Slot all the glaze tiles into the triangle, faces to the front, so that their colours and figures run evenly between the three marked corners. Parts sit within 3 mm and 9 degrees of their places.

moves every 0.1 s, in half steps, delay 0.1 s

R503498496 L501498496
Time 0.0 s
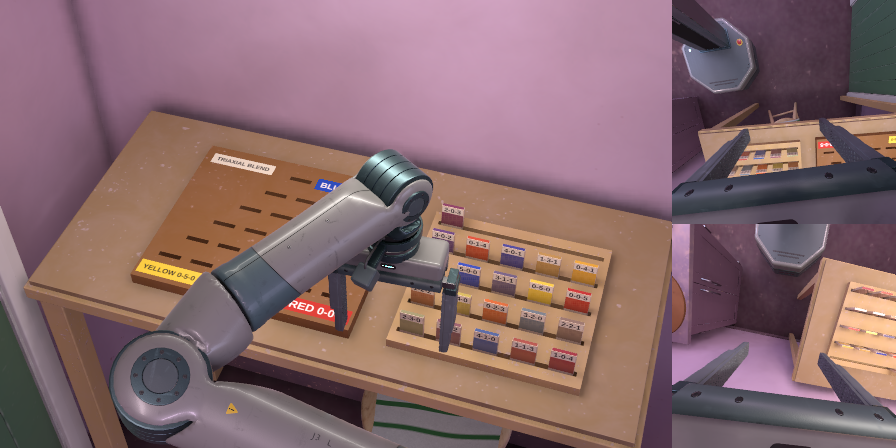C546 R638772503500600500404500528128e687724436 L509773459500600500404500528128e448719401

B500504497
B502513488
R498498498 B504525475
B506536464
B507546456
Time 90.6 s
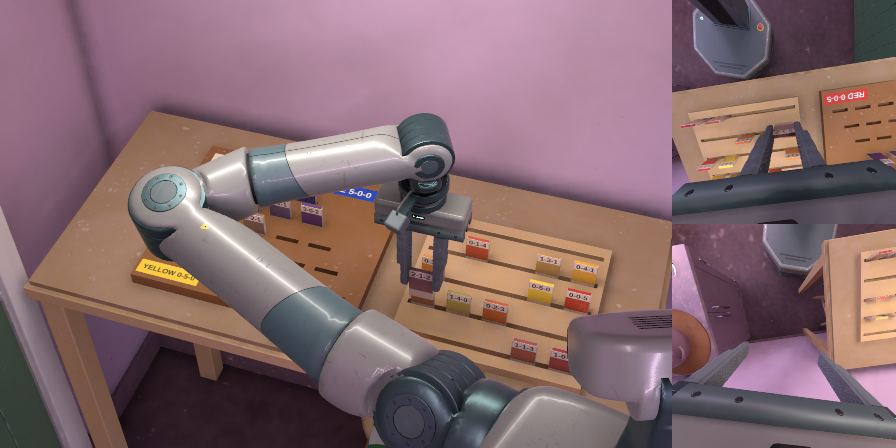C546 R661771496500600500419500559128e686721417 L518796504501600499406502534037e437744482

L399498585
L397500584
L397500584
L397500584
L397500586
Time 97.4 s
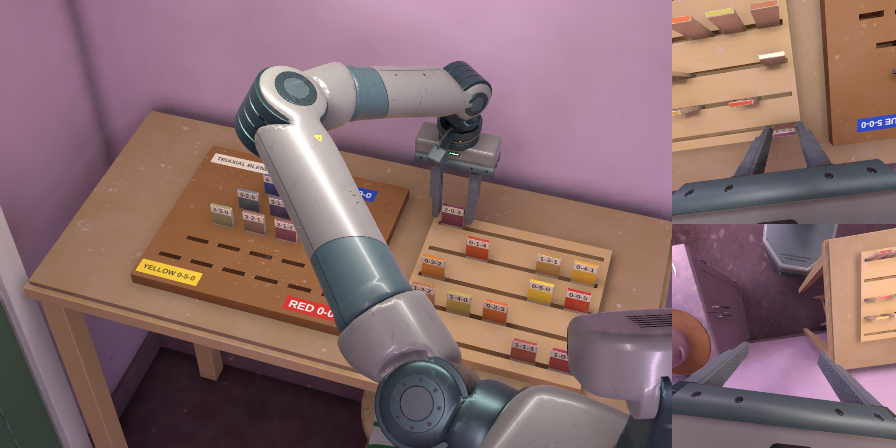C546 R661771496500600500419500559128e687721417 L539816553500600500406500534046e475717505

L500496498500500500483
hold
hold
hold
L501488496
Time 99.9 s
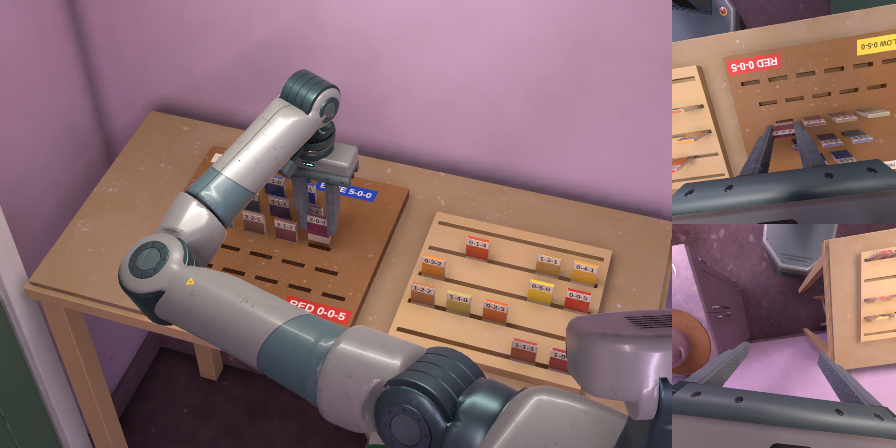C546 R661771496500600500419500559128e687722417 L483810542500600500406500534037e433763475

hold
hold
hold
L501500496502500502500
L501504496503500505500
L501508496503500505500
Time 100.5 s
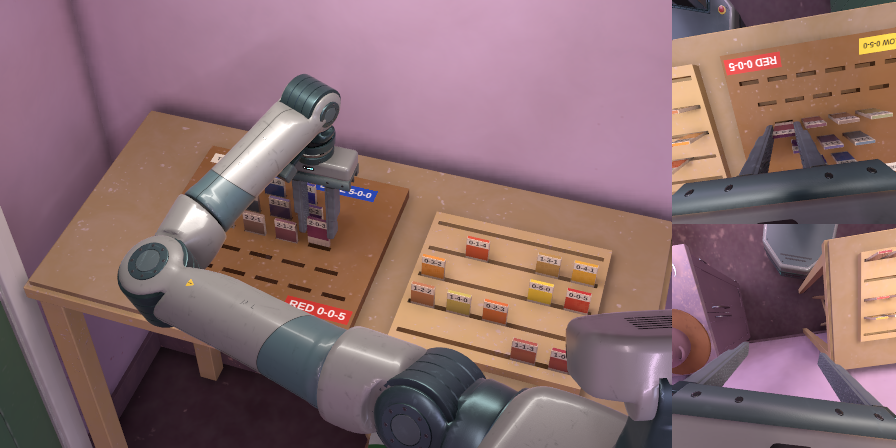C546 R661771496500600500419500559128e687722417 L483810541499600501406499534037e433763475

L501510496
L501512496
L501512496
L500510498
L500510498
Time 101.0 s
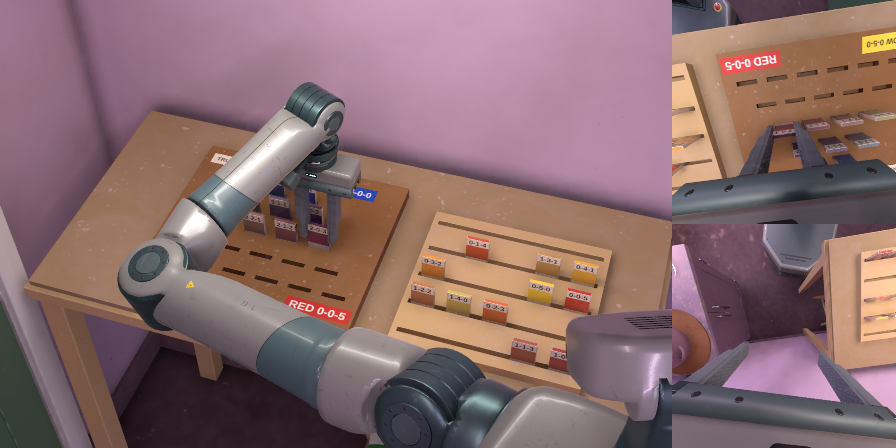C546 R661771496500600500419500559128e687722417 L483813541498600501406497534037e433764475

L500510498
L499510496
hold
hold
L500498498500500502510
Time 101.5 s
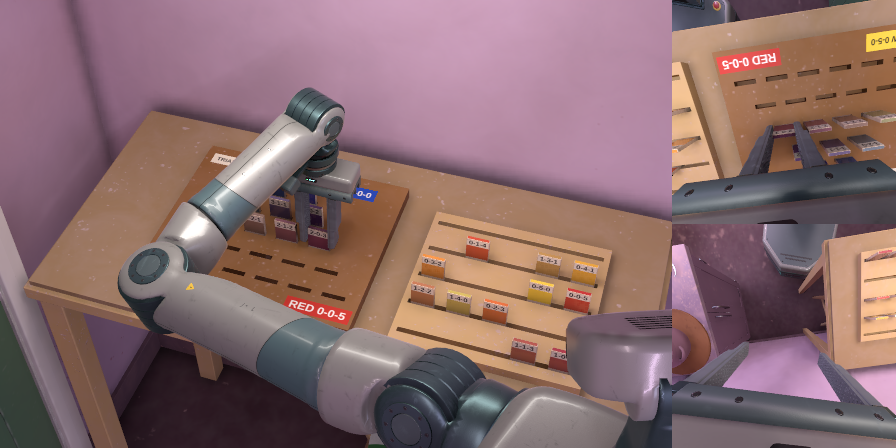C546 R661771496500600500419500559128e687722417 L483815541498600502406497534037e433765474

L500498498500500502509
hold
hold
L501494496
L501476496
L503454496
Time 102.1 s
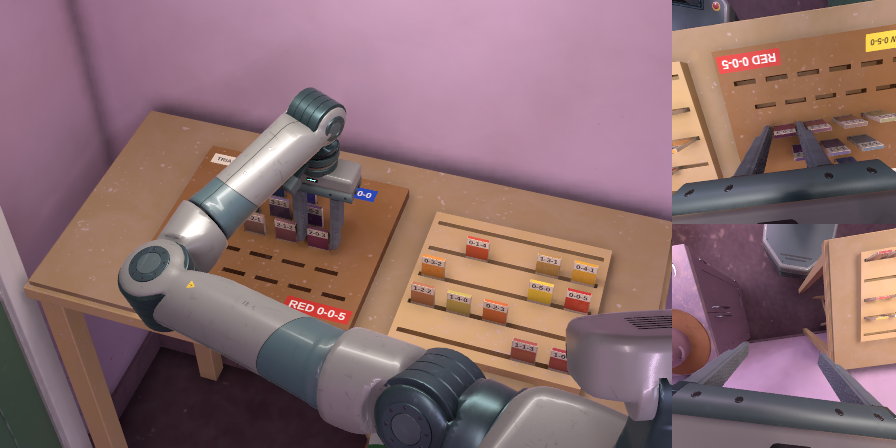C546 R661771496500600500419500559128e687722417 L483815541497600501406497534046e433764475

L512436490
L529432478
L559446458500500498500
L587464442
L605482428498500498500
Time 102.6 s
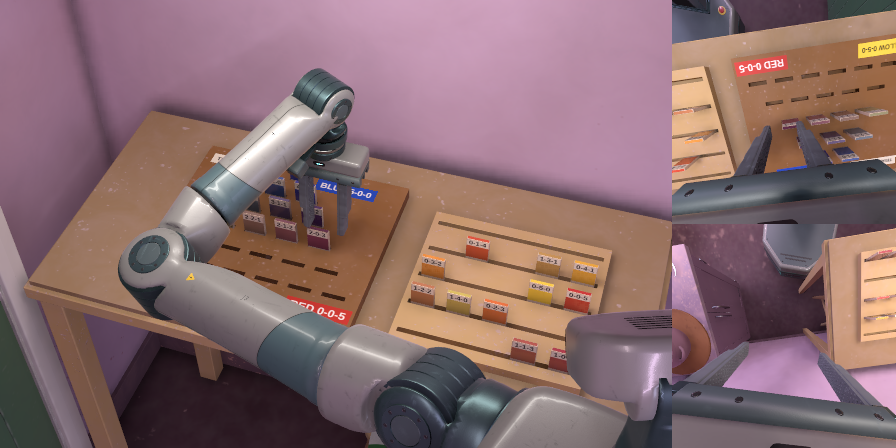C546 R661771496500600500419500559128e687722417 L492803536498600502406497534046e434758477

L612492423
L614496421
L614498421
L615498419497500495500e545376539
L615500419e561376543
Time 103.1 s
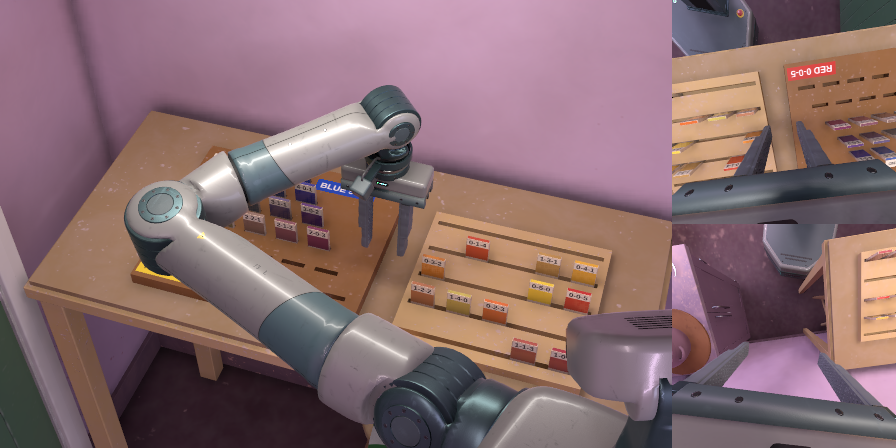C546 R661771496500600500419500559128e686722417 L516802520497600502406497534046e440735485

L612504423e574388547
L603508430
L580514447499500496500
L551520465
L527516482
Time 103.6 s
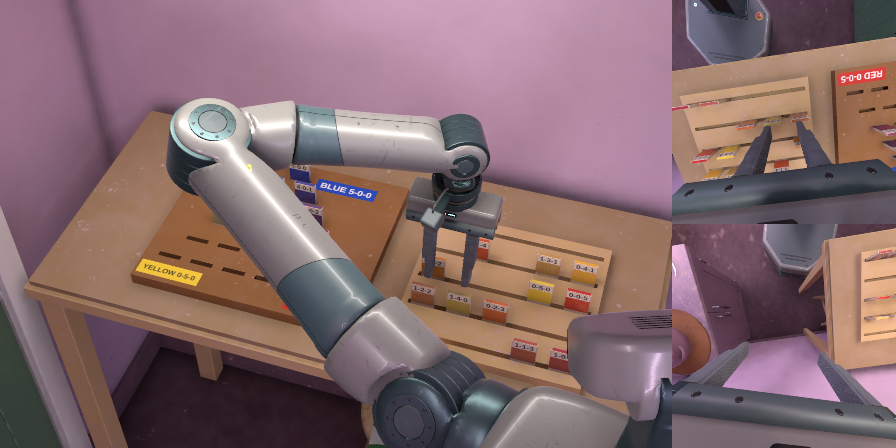C546 R661771496500600500419500559128e686721417 L536804506498600501406498534046e455716493

hold
hold
hold
L501498496
L501502496
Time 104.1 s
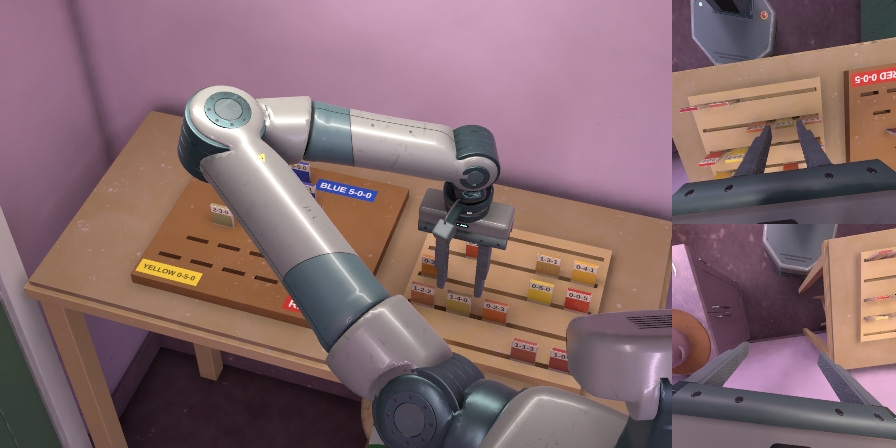C546 R661771496500600500419500559128e686721417 L537806506500600500406500534046e456715494

L500518498
L500538498
L500550498
L501550496
L499534496
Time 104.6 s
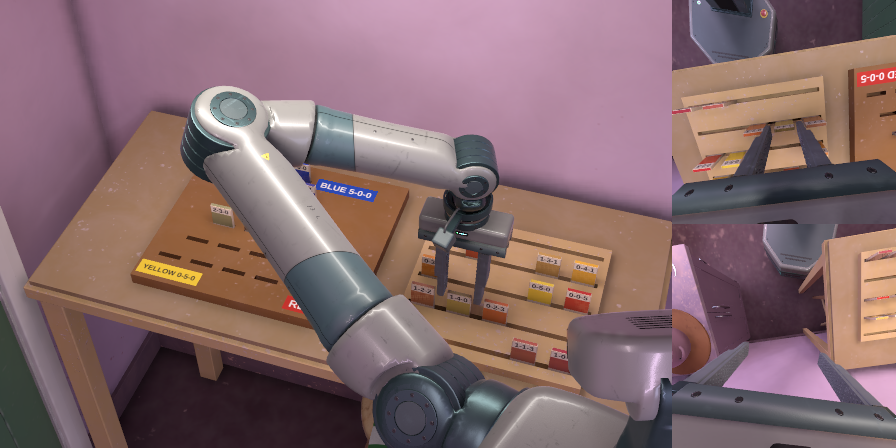C546 R661771496500600500419500559128e686721417 L537814506500600500406500534046e458717496

hold
hold
L500498498500500500483
hold
hold
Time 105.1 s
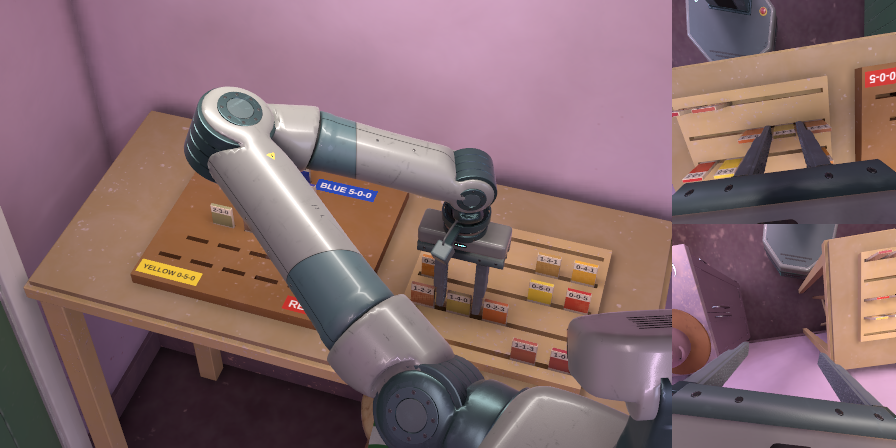C546 R661771496500600500419500559128e686721417 L537816506500600500406500534037e459718496

hold
L500496498500500500491
L500476498
L500450498e487492490
L494420501e477492480
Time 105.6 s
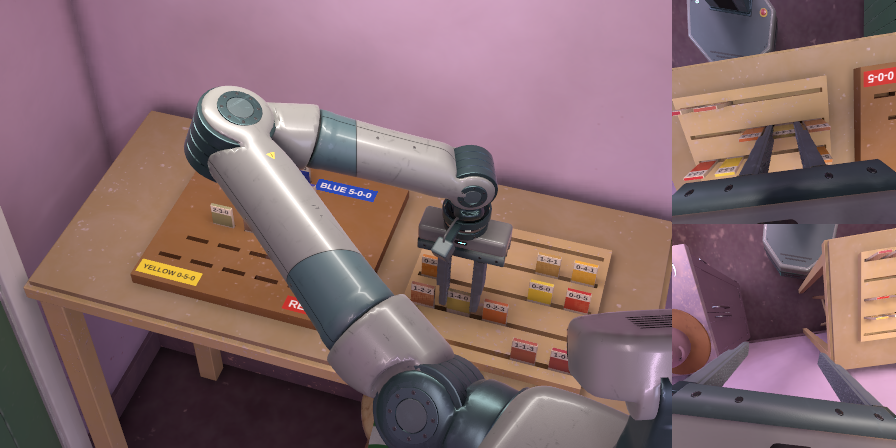C546 R661771496500600500419500559128e686721417 L537811506500600500406500534037e458717496

L481402503
L449410517
L415434530
L387464540
L374486545
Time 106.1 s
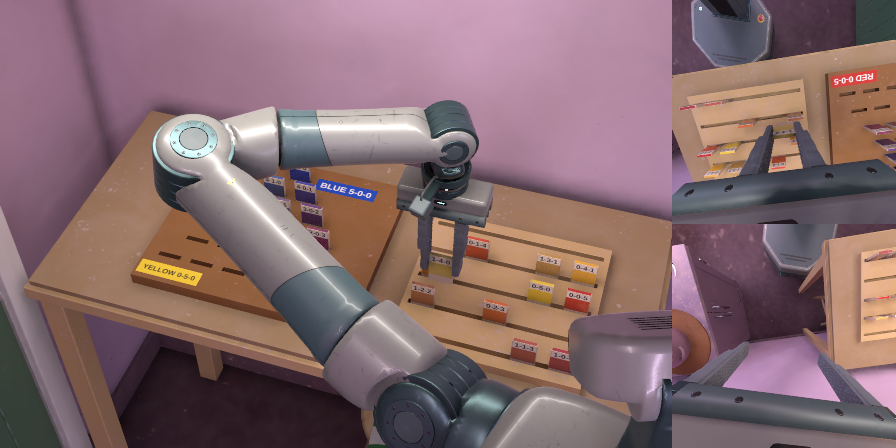C546 R661771496500600500419500559128e686721417 L525796511501600500406501534037e443728486

L372496548
L372500548e467666461
L370500548e476626458
L368502546e478580456
L364500545e471538451
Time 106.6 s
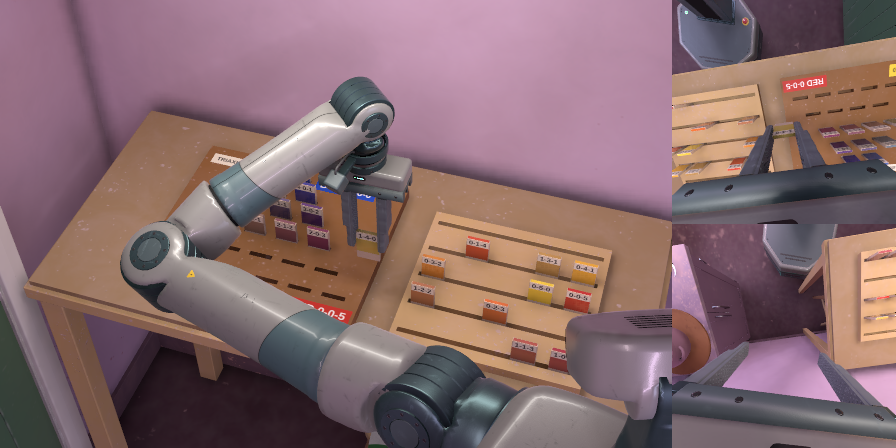C546 R661771496500600500419500559128e687721417 L494796523502600499406502534037e433763476

L364500545e468508453
L366500548e470494457
L368498550e477492466
L368498550e483486477
L368498550e488488484
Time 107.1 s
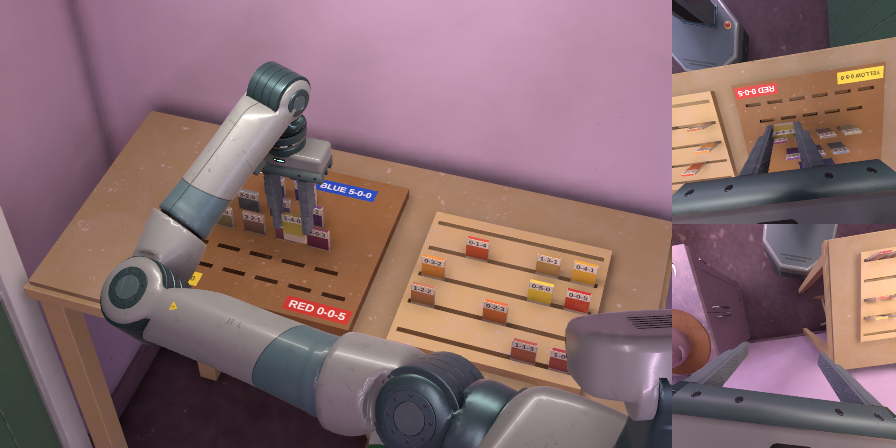C546 R661771496500600500419500559128e687721417 L468796533501600499406501534037e428764467

L368498550e493490491
L368498550e500490502
L370508548e501486506
L376520545e503482510
L402542537
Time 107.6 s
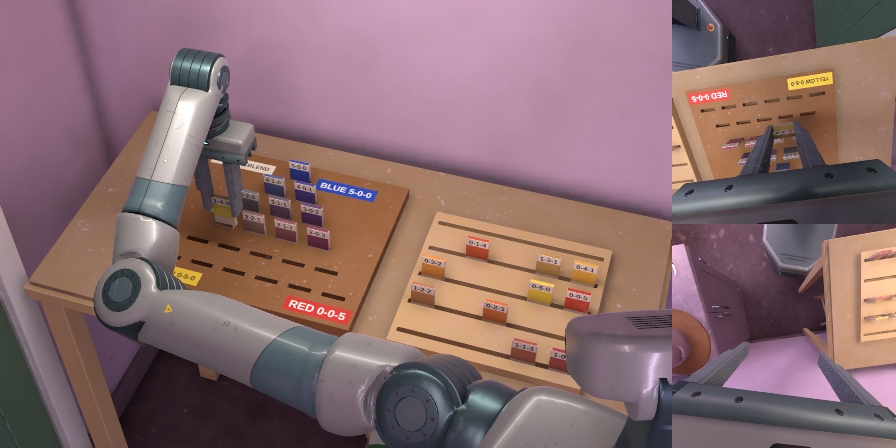C546 R661771496500600500419500559128e687722417 L437798545501600499406502534037e427762466

L432560525
L464562511
L483550504
L496530499
hold
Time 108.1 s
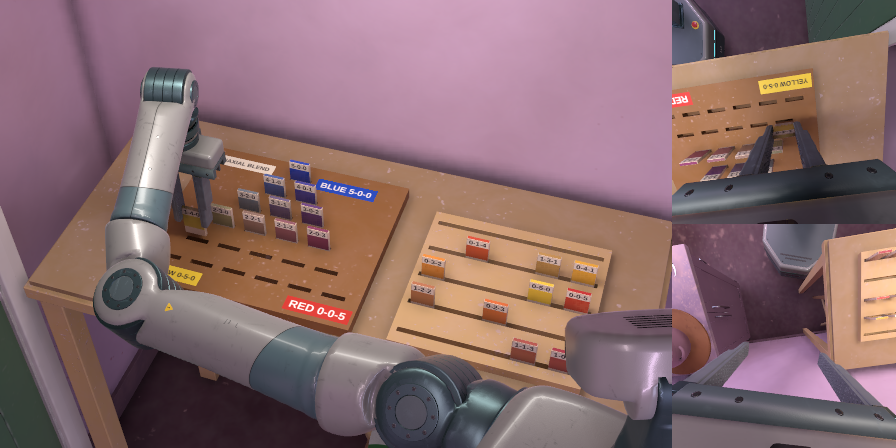C546 R661771496500600500419500559128e687721417 L431809548500600500406500534037e427763465

hold
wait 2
L499500494
L499504492
L501508492
L501508496
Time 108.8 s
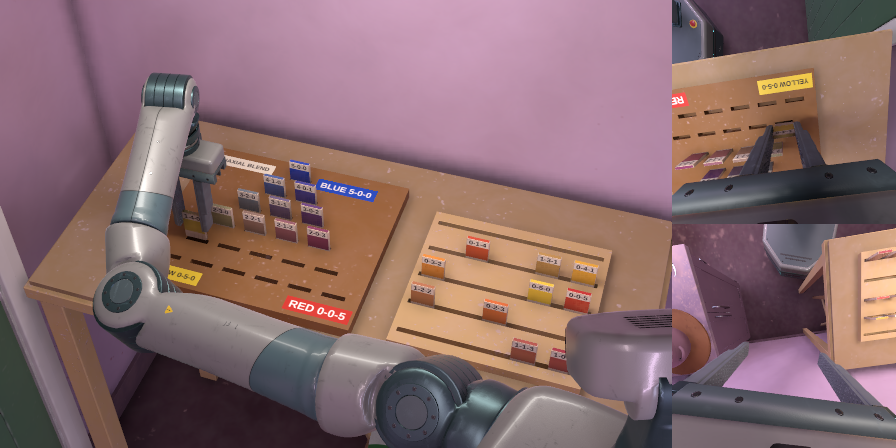C546 R661771496500600500419500559128e687722417 L431811547500600500406500534037e426764464

L500510498
L500510498
L501512496
L501510496
L501510496
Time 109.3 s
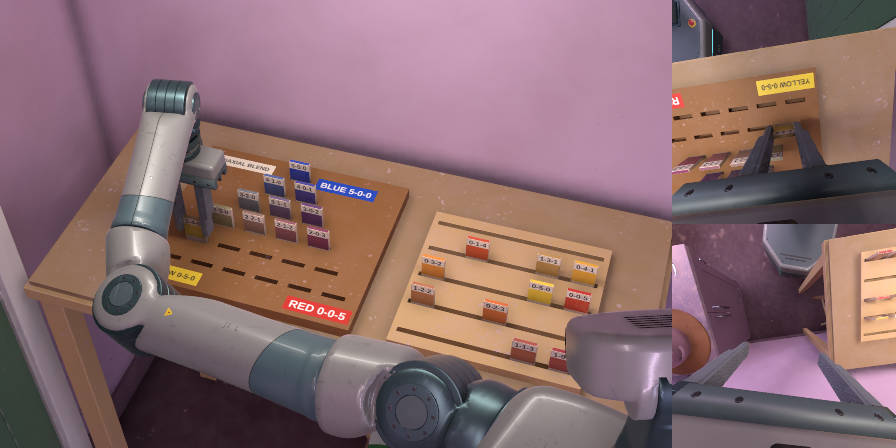C546 R661771496500600500419500559128e687722417 L431814547500600500406500534037e426765464

L501508496
hold
hold
hold
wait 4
L501496496500500500510
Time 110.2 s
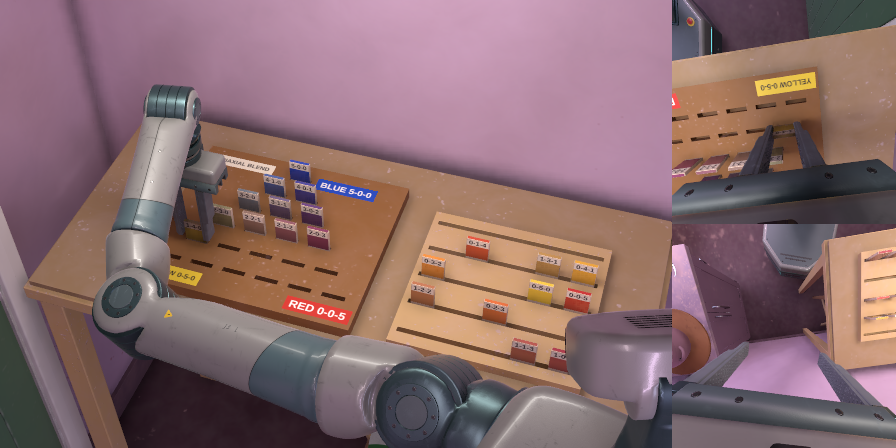C546 R661771496500600500419500559128e687721417 L431815547500600500406500534037e426766464

L501496496500500500509
L501496496
hold
L501492496
L501472496
L505450497
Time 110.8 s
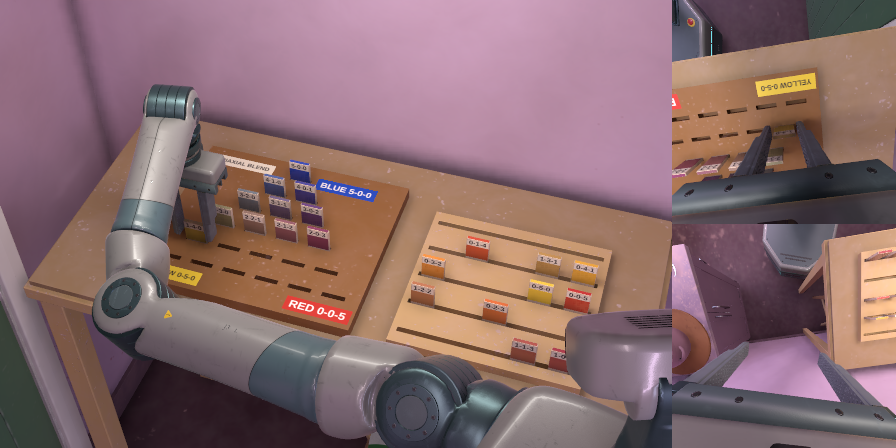C546 R661771496500600500419500559128e687722417 L431814547500600500406500534046e426766464

L517436496
L538436491
L573450486e504484513
L604466480e504484513
L622482477e504484513
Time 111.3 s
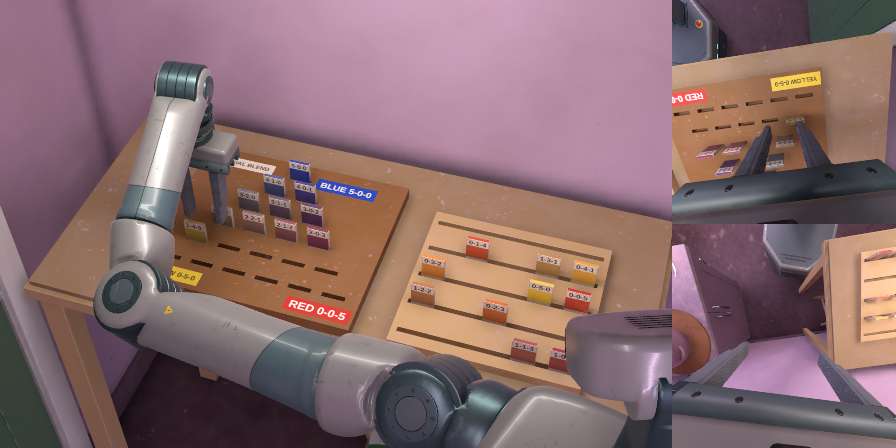C546 R661771496500600500419500559128e687721417 L444802545499600500406499534046e427763466

L631492476
L633498474
L633500474
L633498474
L633498474
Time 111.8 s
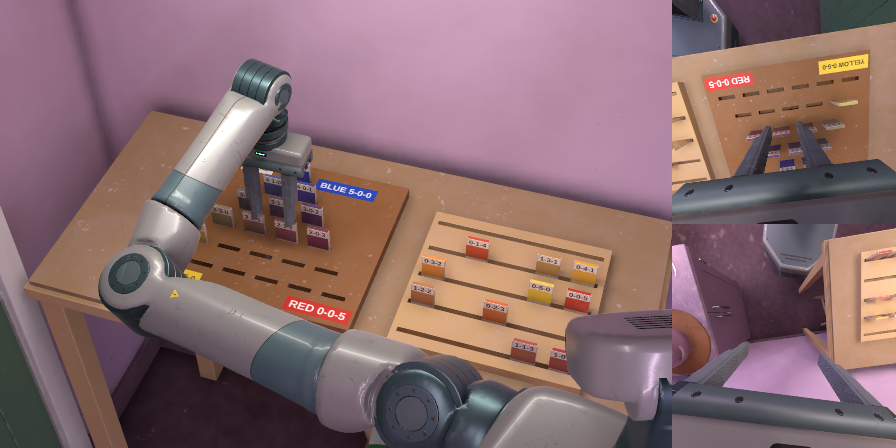C546 R661771496500600500419500559128e687722417 L470802541499600500406499534046e429759470

L633498476
L633498474
L633498474
L633498474
L633498476
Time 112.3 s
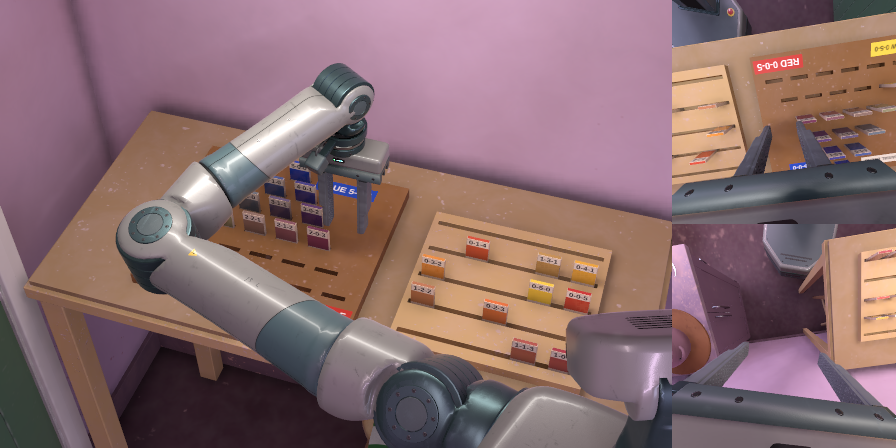C546 R661771496500600500419500559128e687722417 L502802535499600500406499534046e436746481

L633498476e564424564
L635498477e574422565
L635500475e586416565
L635498475
L633498476
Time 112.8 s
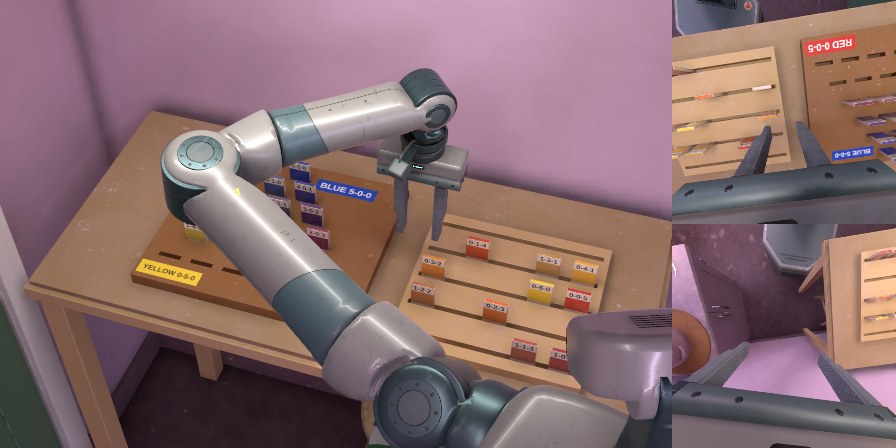C546 R661771496500600500419500559128e687721417 L532802531499600500406499534046e453728495

L635498477e611418554
L635498477e622420550
L635498477
L633498476
L624504477e631444531
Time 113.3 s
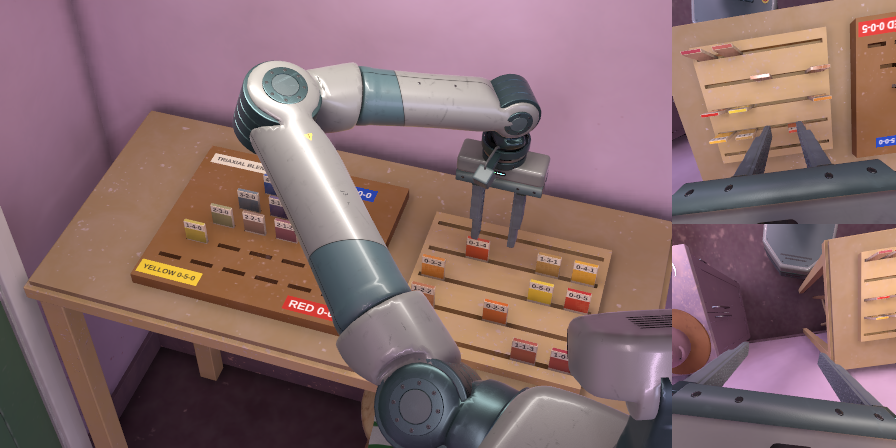C546 R661771496500600500419500559128e687721417 L558802526499600500406499534046e479711506

L612508480e620456523
L581514485e589476517
L550518491e555496512
L523512495
hold
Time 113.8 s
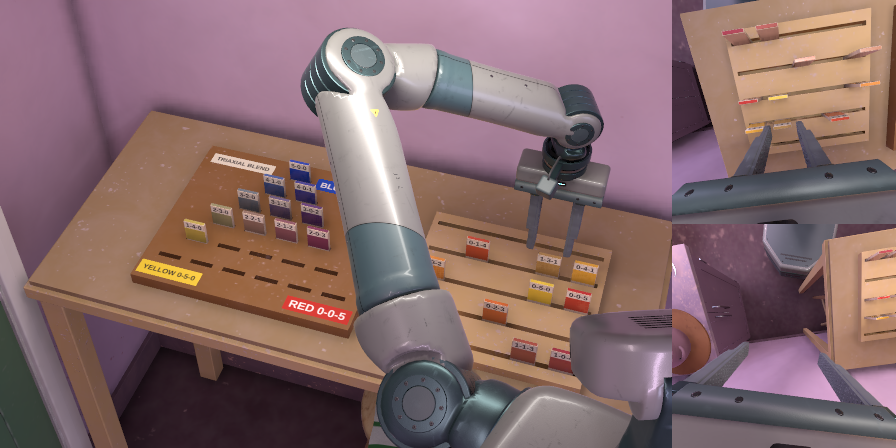C546 R661771496500600500419500559128e686721417 L574805524499600500406499534046e497706509

hold
hold
L500502498
L500520498
L500540498
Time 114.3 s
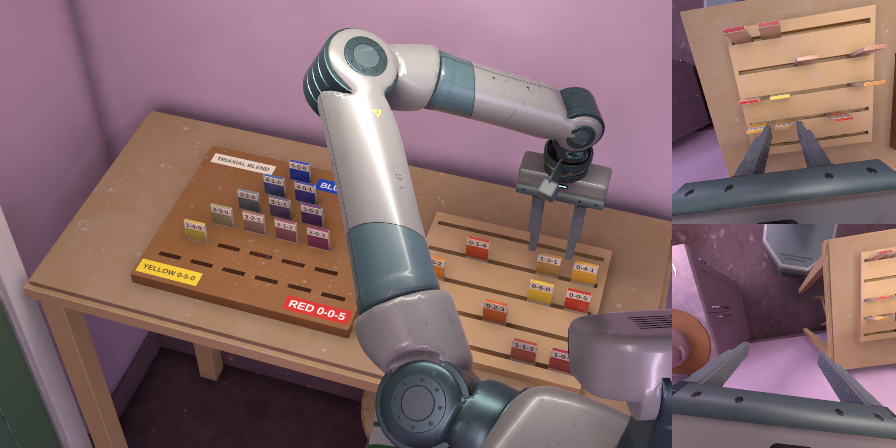C546 R661771496500600500419500559128e686721417 L575808524500600500406500534046e497706509

L500550498
L500550498
L500532498
L501514496
L501502496
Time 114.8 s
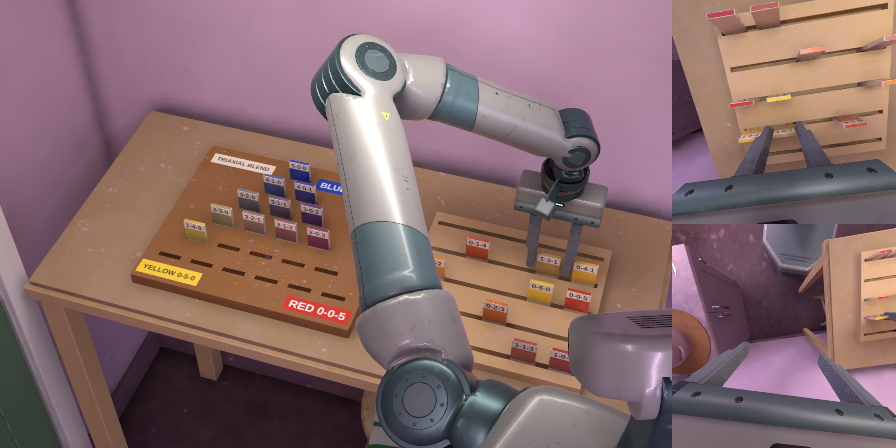C546 R661771496500600500419500559128e686721417 L575816524500600500406500534046e500710511

L501498496500500500483
hold
hold
hold
L500494498
L500474498500500498491
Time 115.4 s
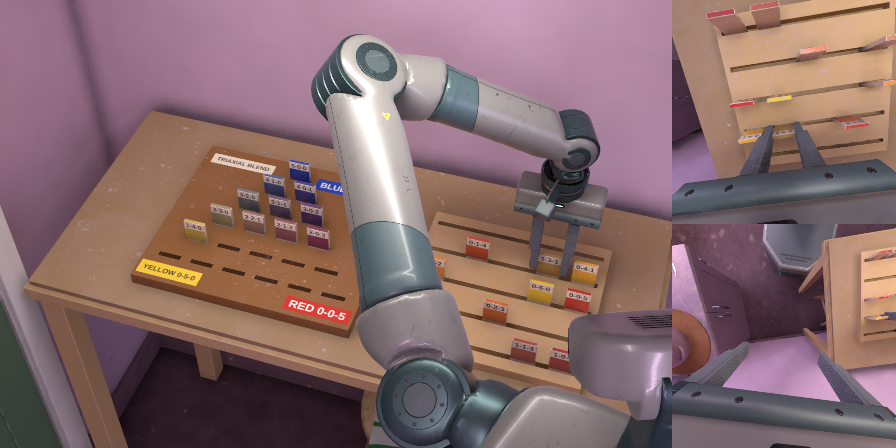C546 R661771496500600500419500559128e686721417 L575816524500600500406500534037e500710511

L498450498
L492420497
L480404499e468470481
L449412503e441482477
L416434508500500502500e415500474
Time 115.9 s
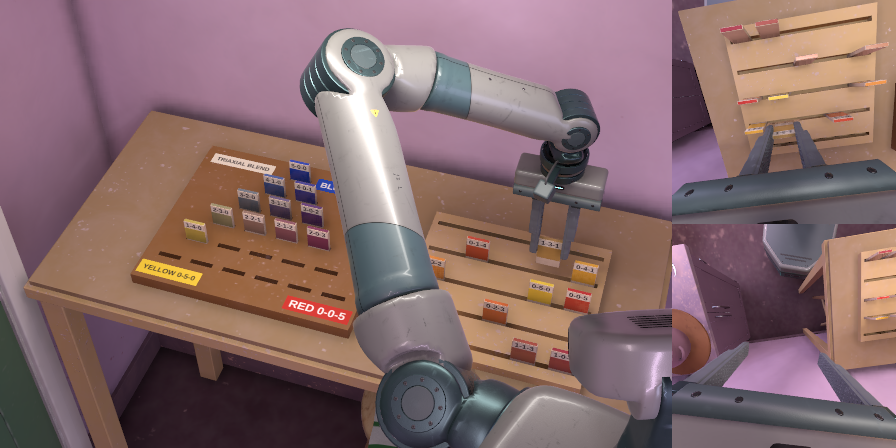C546 R661771496500600500419500559128e687721417 L573802524501600500406501534037e492704507

L389464512e395520471
L374482516e387534468
L370494516e386548466
L368498516
L368500516
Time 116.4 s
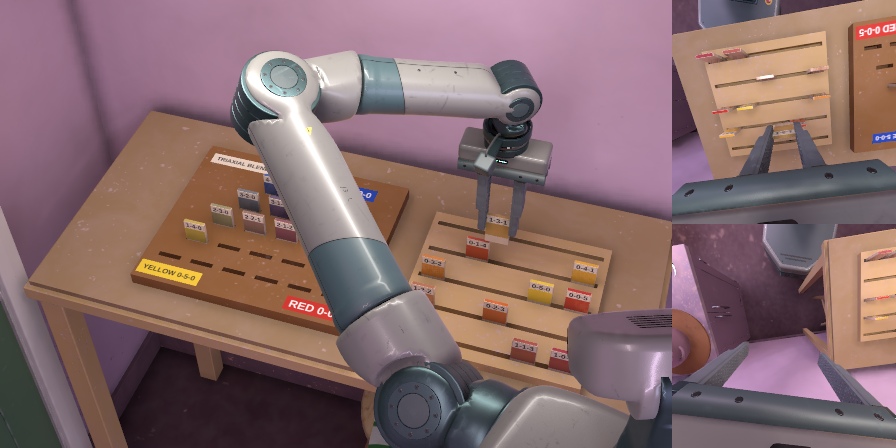C546 R661771496500600500419500559128e687721417 L545796528501600500406501534037e465712499

L368498516
L368498516
L368498516
L368500516
L368500518
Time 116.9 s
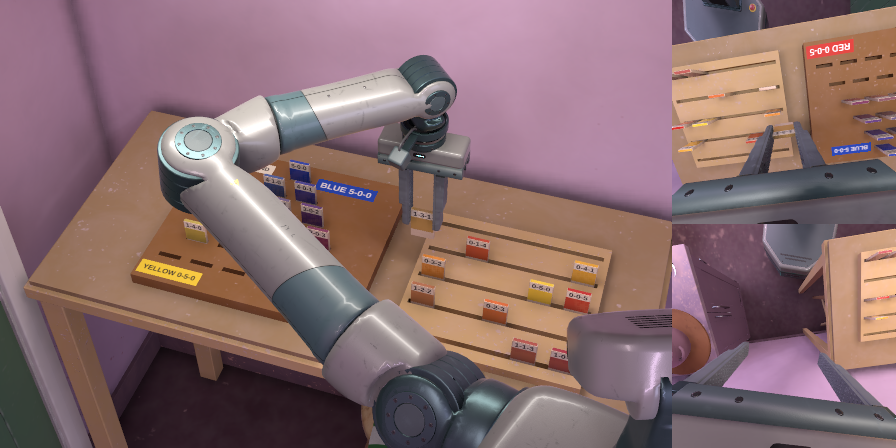C546 R661771496500600500419500559128e687721417 L515796532501600500406501534037e443732487

L366498517
L366498517
L367498515e471604460
L367498515e479584463
L367498515e479552463
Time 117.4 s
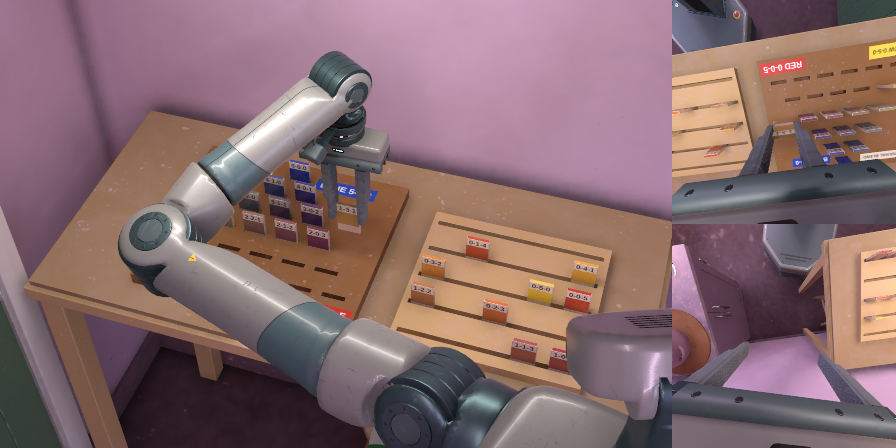C546 R661771496500600500419500559128e687721417 L489796536502600500406502534037e433758476

L367498515e477526462
L364496517e475506462
L364498517e475492464
L368508518e478496467
L381522515
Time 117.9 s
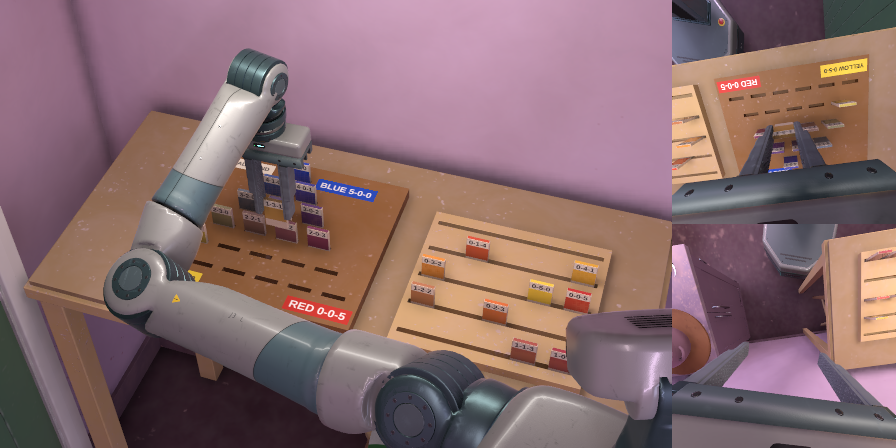C546 R661771496500600500419500559128e687721417 L457797541502600499406502534037e428762468

L409542511
L442560508
L471558504
L490544501
L496524497
